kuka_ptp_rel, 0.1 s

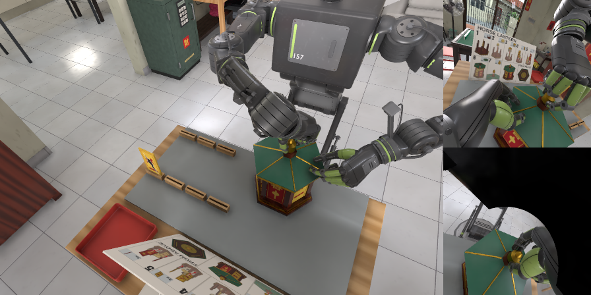R joints 96 -5 -85 45 130 -111 -104, 441 60 228, -4 1 -100, -96 27 4, 24, tips 15 27 125, 24 66 125, 6 65 125, -10 40 66, -22 39 59. L joints 61 74 -71 125 75 -22 73, 443 134 186, -1 -85 -52, -100 1 1, 9, tips 15 -30 125, 15 -63 125, 6 -44 74, -10 -40 66, -21 -39 60. Torso joints 407. Base. Camera 876 152 732, -53 -37 -76, -50 86 -8

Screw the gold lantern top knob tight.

R: PTP_REL {A1 0.00, A2 -0.01, A3 0.02, A4 0.05, A5 -0.01, A6 0.02, A7 0.06}
R: GRIP(6.9)
R: SET_thumb({thumb_x 1.0, thumb_y 6.8, thumb_z -3.2})
R: SET_index({index_x -0.4, index_y -0.8, index_z -1.4})
R: SET_middle({middle_x 0.0, middle_y -0.9, middle_z -1.7})
R: SET_ring({ring_x 0.0, ring_y 0.0, ring_z -1.2})
R: SET_little({little_x 0.4, little_y 0.5, little_z -1.0})
L: PTP_REL {A1 -0.01, A2 0.06, A3 0.00, A4 0.04, A5 0.03, A6 0.04, A7 -0.03}
